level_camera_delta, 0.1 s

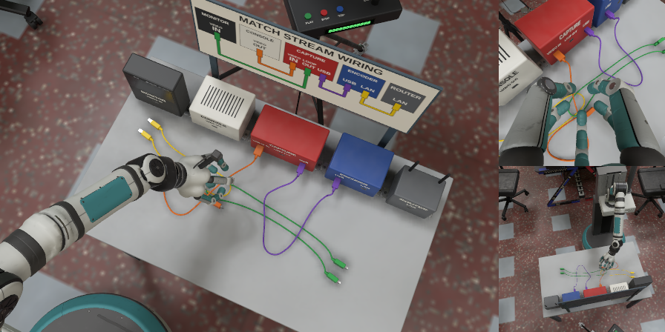R -78 1272 365, 58 79 18, -38 46 -80, 42, tips 0 -29 146, 27 -9 146, 17 24 146, -17 23 146, -28 -9 146. Base. Camera 1403, 0 95 30, 100 0 0

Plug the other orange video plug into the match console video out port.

R494524482482523508499t500500500i500500500m500500500r500500500l500500500 B500500500
